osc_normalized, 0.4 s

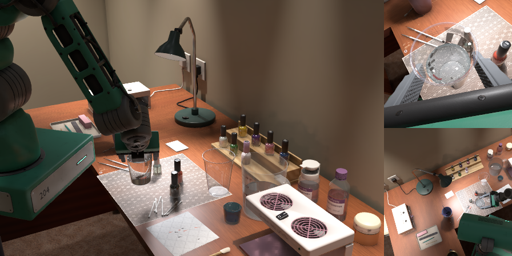R 268 270 115, -29 67 -69, 92 40 0, 78. Camera 766 -790 713, -28 87 -40, 95 30 -1

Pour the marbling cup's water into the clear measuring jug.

[0.133, 0.051, 0.414, -0.004, -0.005, -0.323, -0.35]
